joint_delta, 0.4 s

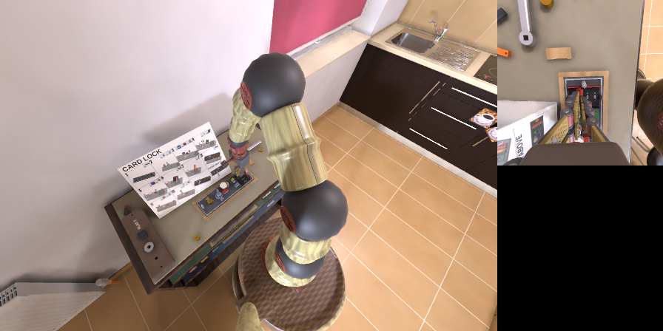R joints 6 12 34 109 0 25 71, 483 -45 62, 0 0 -100, -97 -23 0, 2. Torso joints 253. Base. Camera 38 157 901, 47 -26 -84, -49 -87 0

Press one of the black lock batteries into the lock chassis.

R500511507494500488500504 B500500500
